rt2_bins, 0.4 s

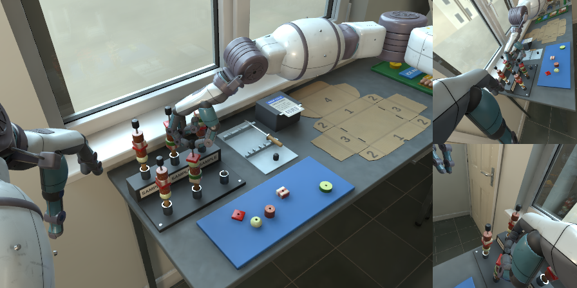R 747 57 989, -15 30 -94, 89 46 0, 4, tips 24 40 133, 27 72 135, 9 56 78. L 693 384 1117, 0 0 -100, -54 84 0, 119, tips 22 14 152, 30 -130 154, 6 -130 154. Base. Camera 207 548 1576, 53 -57 -62, -75 -66 -3

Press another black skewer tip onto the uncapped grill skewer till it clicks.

0 128 128 127 129 128 80 255 128 128 128 128 128 128 128 128 128 128 128 128 128 128 128 0 128 128 128 128 128 128 128 128 128 128 128 128
